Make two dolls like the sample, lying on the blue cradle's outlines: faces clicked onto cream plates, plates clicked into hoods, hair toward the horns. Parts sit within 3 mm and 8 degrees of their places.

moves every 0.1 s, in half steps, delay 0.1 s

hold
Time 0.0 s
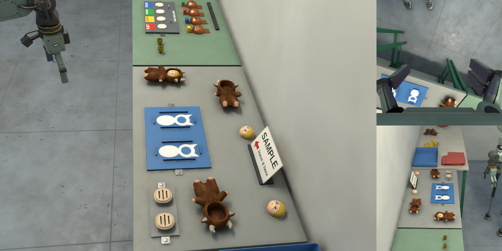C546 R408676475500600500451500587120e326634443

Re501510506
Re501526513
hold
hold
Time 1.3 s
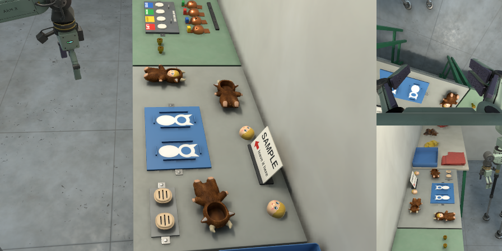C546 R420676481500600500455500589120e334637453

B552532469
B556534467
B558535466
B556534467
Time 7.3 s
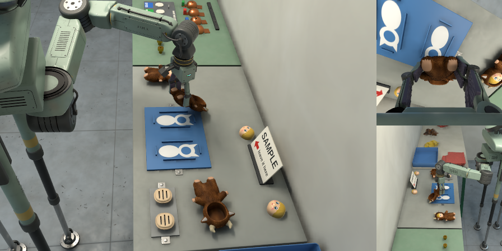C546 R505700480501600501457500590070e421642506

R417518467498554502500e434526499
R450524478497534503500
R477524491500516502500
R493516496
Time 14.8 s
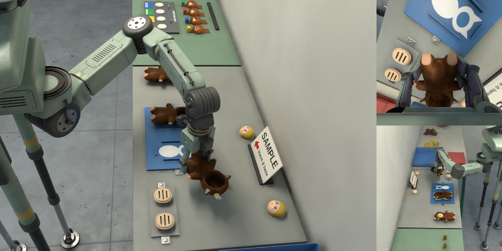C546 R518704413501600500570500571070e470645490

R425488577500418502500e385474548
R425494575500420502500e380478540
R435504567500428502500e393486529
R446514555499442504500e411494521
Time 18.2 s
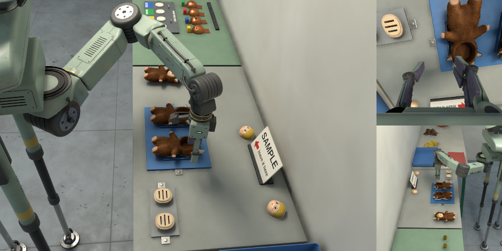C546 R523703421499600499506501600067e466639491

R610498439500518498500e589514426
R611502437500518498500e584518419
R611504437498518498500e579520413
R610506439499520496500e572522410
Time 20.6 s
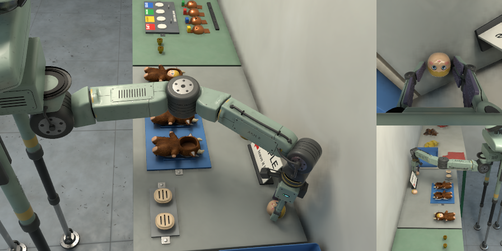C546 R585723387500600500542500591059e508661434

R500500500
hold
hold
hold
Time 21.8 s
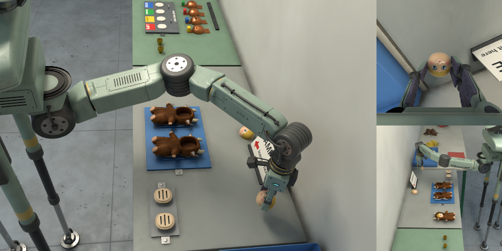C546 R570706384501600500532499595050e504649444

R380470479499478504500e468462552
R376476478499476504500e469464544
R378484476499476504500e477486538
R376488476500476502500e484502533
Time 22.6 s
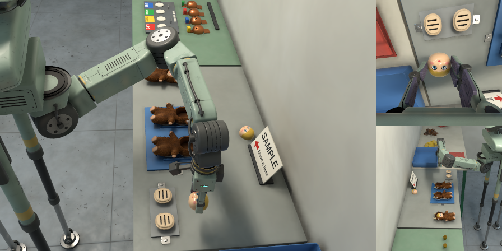C546 R519698375501600500499500600050e494639461

R417518485500484502500e504512501
R449524490500490502500e502504498
R477524495e504508499
R495518497500498502500
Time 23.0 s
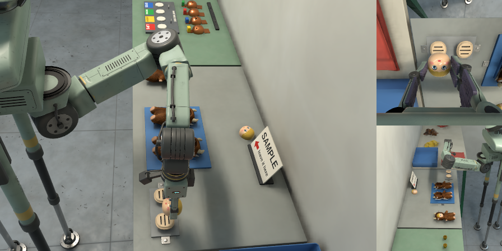C546 R504702372501600500489500599050e494641462

R498506498
hold
hold
R490520498
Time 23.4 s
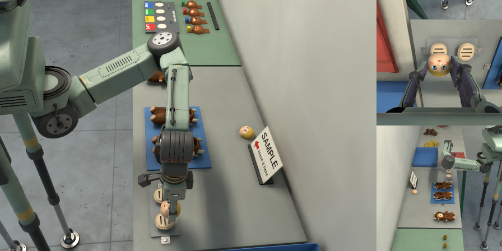C546 R504704372500600500489500599050e494642461

R480542496
R480558496500498500500
R488558497
R496544499
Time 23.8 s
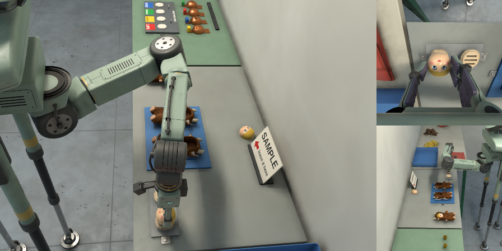C546 R501713371500600500488500599050e496645461

R500526500
R500520500e500500498
R500520500e500500498
R500522500e502508502
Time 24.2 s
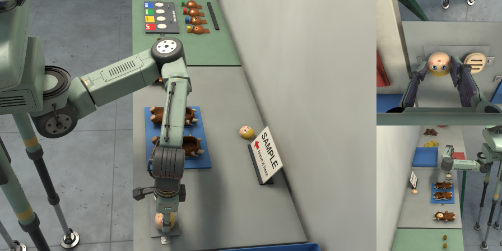C546 R500717371500600500488500599051e497647460

hold
hold
hold
R500498502
R503470507
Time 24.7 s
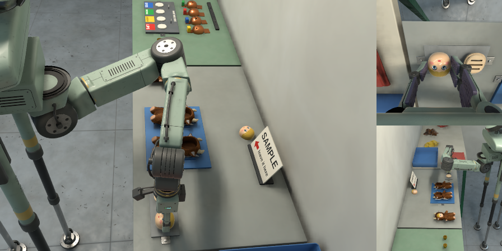C546 R500717371500600500488500599051e497647460

R509436531500500500500
R515418561
R523428589e439478578
R529444607500500498500e427488586
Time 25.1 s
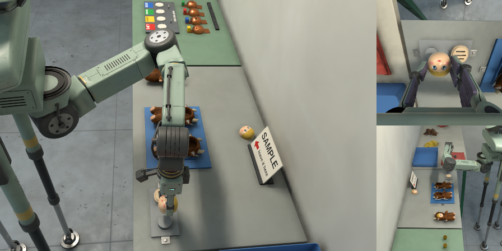C546 R503704379501600500488500599050e492644467

R533460618e423504587
R533468626e420512582
R533478624e422516573
R534486623502500498500e425518561
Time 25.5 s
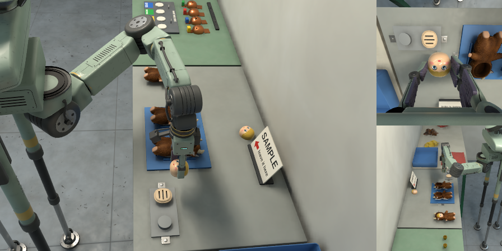C546 R509696404502600499488501599050e475644486

R535494627e426522553
R532500622e432526546
R527508607502500498500e445526535
R525516590e455522527
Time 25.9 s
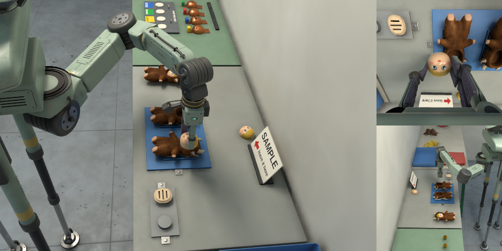C546 R516695430502600500488501599050e460649498

R515524553
R507526524
R503518507
hold
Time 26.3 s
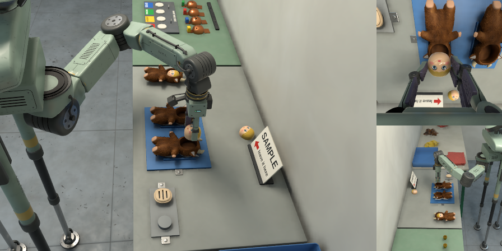C546 R519700441503600501488500599050e453654502

hold
hold
hold
R490520498
R482538496
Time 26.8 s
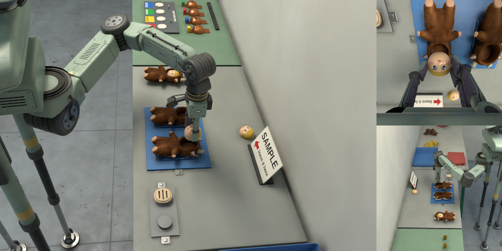C546 R519700440503600501488500599050e453654502

R486544499
R494538501
R498530500
R500524498500500500510e497508503
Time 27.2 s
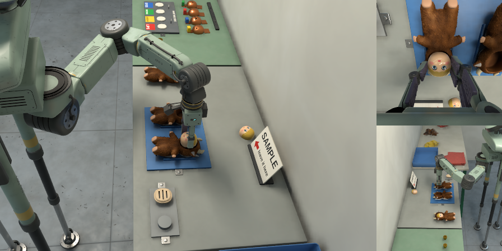C546 R516709440503600501488500599050e452659503

R500514500500500500507e498500502
hold
R500500500
hold
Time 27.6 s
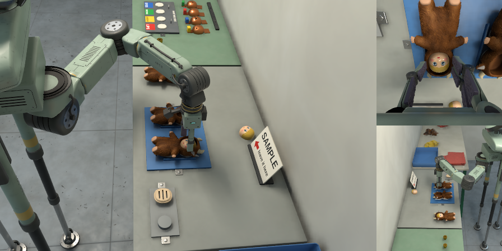C546 R516712440503600501488500599058e451660503

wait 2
R500496500500500500460
R500494500498500500460
R498492500498500500460
R498494500500500500460
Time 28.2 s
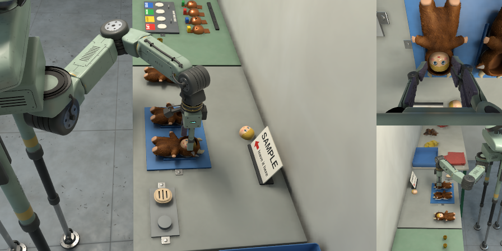C546 R516711440503600500488500599051e451659503

R500496500500500500465
hold
R500500502500500500500
R500502502
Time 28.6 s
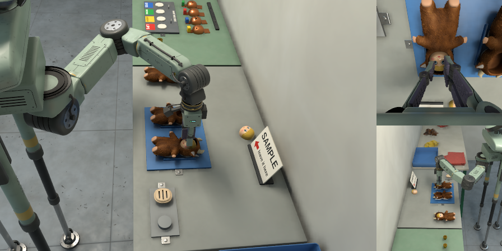C546 R516710440503600500488501599016e451659504

R500508500
R500514498
R500516500
R500518500
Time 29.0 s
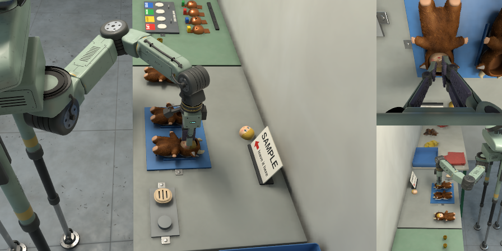C546 R516711440503600500488500599012e451660504

R500524500
R500530500
hold
hold
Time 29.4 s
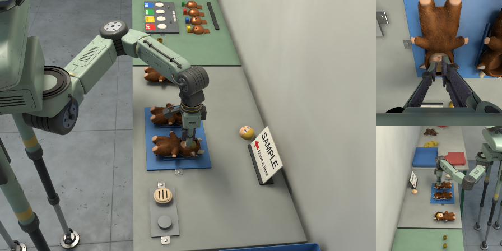C546 R516712440504600500488500599012e451660504

hold
R500510500
R502490500500502502500
R515474507500508500500
R533464516500516500540e514478491
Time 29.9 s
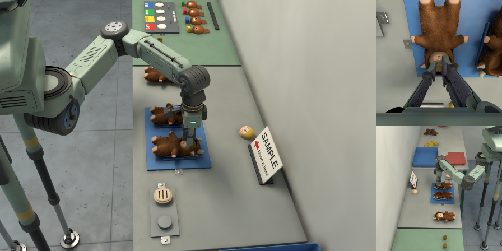C546 R517710440503600500489500599012e451660504

R565468529502528502540
R592480539502538502540
R606488547502546500540
R606494547500548500540e558502470
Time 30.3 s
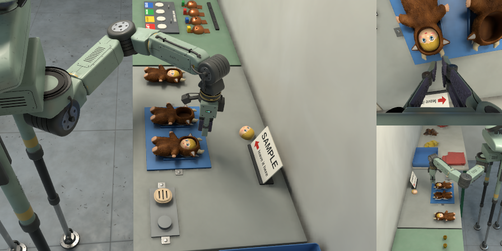C546 R532704447502600500511500599012e458658500

R608498547502548500540e561500465
R608502547502548500540e563498459
R604510546502546498540e561502456
R601512543500544498540e560502452
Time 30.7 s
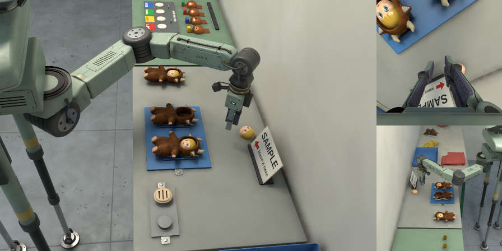C546 R554704457500600499545501589029e471658493

R588518538500538498534
R569524530502530498500
R543526518502518498500
R519524508502508498500
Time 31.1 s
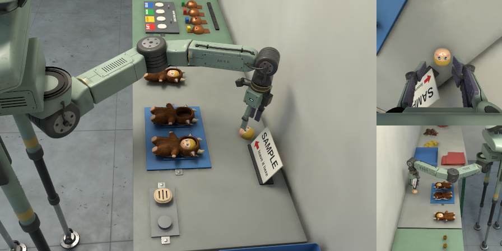C546 R571708464499600499566501575064e483660483

R505516503
hold
R500500500500500498500
hold
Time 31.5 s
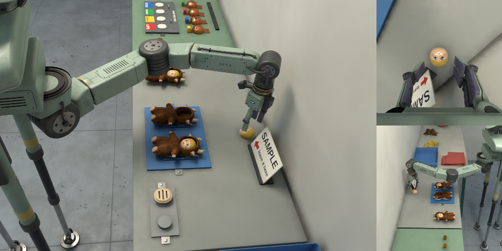C546 R572711465500600500567500574067e485662481

R500502500
R498514500
R496530501
R495542503
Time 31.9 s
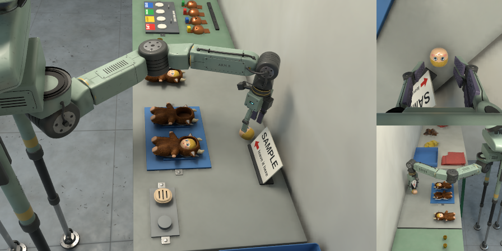C546 R572713465500600500567500574067e484662482

R498546502
R500538500e497514503
R500526500500498500474
R500514500
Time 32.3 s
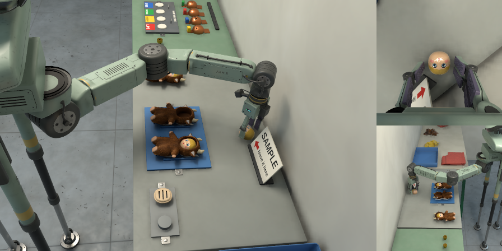C546 R572721465500600500567500574067e483667483

R500508500
hold
hold
hold
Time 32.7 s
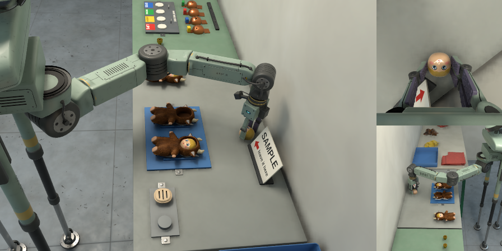C546 R572723465500600500567500575051e483667483

hold
R500500500
hold
hold
